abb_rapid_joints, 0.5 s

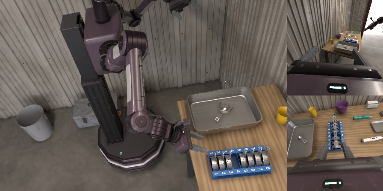R joints 152 32 97 90 73 10 -31, 377 -670 216, 74 -4 -67, -6 -100 0, 44. L joints 24 39 5 119 -65 13 -121, 504 103 286, 39 -92 -7, -92 -39 -8, 110. Torso joints 668. Camera 231 -1191 1140, -4 66 -75, 98 -11 -14
T_ROB_R: MoveAbsJ [152.0,31.8,97.4,90.5,73.0,10.2,-31.4], vmax, fine, tool0;
T_ROB_R: g_MoveTo 43.9;
T_ROB_L: MoveAbsJ [24.0,38.6,4.7,118.6,-64.6,12.9,-121.0], vmax, fine, tool0;
T_ROB_L: g_MoveTo 110.0;
Set_torso [667.6];

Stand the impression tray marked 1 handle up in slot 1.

Stop;
